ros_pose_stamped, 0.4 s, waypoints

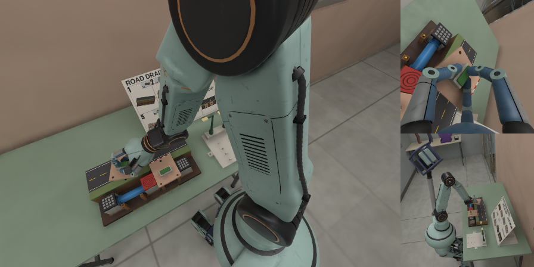R 370 214 183, 41 68 -60, 90 -21 39, 17, tips 0 -20 146, 8 4 141, -18 10 146. Base. Camera 27 162 704, 40 -37 -84, -68 -73 0
pose: {position: {x: 0.3701, y: 0.2141, z: 0.1828}, orientation: {x: -0.646, y: -0.619, z: -0.431, w: 0.116}}
gripper: {position: 0.0168}
thumb: {thumb_x: 0.0000, thumb_y: -0.0198, thumb_z: 0.1458}
index: {index_x: 0.0083, index_y: 0.0036, index_z: 0.1414}
middle: {middle_x: -0.0179, middle_y: 0.0097, middle_z: 0.1461}
base: {forward: 0.0000, left: 0.0000, turn_left: 0.000}

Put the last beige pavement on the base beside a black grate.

pose: {position: {x: 0.3209, y: 0.2512, z: 0.1388}, orientation: {x: -0.555, y: -0.703, z: -0.407, w: 0.178}}
gripper: {position: 0.0017}
thumb: {thumb_x: -0.0010, thumb_y: -0.0098, thumb_z: 0.1408}
index: {index_x: 0.0071, index_y: 0.0045, index_z: 0.1413}
middle: {middle_x: -0.0059, middle_y: -0.0033, middle_z: 0.1381}
base: {forward: 0.0000, left: 0.0002, turn_left: 0.000}
